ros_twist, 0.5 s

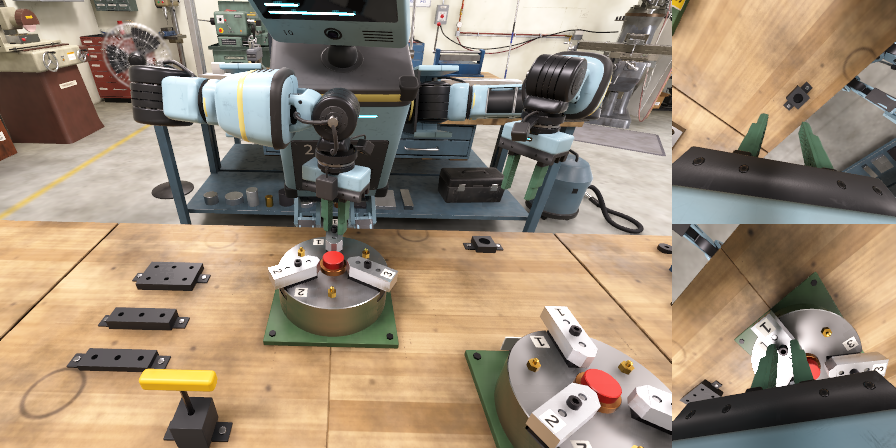R 469 -29 125, 0 0 -100, 49 87 0, 19. L 410 345 171, 0 0 -100, -90 -44 0, 44. Base. Camera 1016 -58 480, -84 5 -54, 5 100 2

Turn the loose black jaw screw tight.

right_twist: {linear: {x: 0.000, y: -0.001, z: 0.003}, angular: {x: 0.00, y: -0.01, z: 2.22}}
right_gripper: {position: 0.019}
left_twist: {linear: {x: 0.000, y: 0.000, z: 0.000}, angular: {x: 0.00, y: 0.00, z: 0.00}}
left_gripper: {position: 0.044}
cmd_vel: {linear: {x: 0.000, y: 0.000}, angular: {z: 0.000}}
